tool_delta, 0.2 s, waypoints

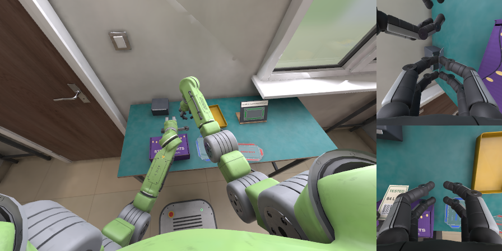R 0 658 527, -2 99 12, 98 0 19, 16, tips 19 -16 146, 18 16 146, -18 16 147, -18 -16 146. L -99 642 462, -10 56 82, 7 83 -56, 0, tips 18 6 146, 18 -7 146, -18 -7 146, -18 6 145. Base. Camera 799, 0 83 56, 100 0 0

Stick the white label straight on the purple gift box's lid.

R500500500500500500501t500500500i500500500m500500500r500500500 L506504495499500500500t500497499i500506498m500506498r500496498 B500500500
